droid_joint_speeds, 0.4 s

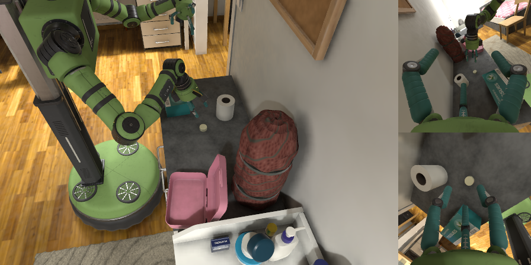R joints 40 43 -53 116 40 -90 -102, 490 -181 95, 37 0 -93, -36 -92 -15, 55. L joints 37 32 -14 83 -58 89 -65, 490 118 307, -10 -99 -7, -99 10 5, 102. Torso joints 723. Camera 353 -994 895, 11 65 -76, 99 -17 0

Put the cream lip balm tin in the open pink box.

[-0.09, -0.13, -0.10, -0.40, -0.08, 0.29, -0.07, 0.46, 0.00, 0.00, 0.00, 0.00, 0.00, 0.00, 0.00, 0.00, 0.000]
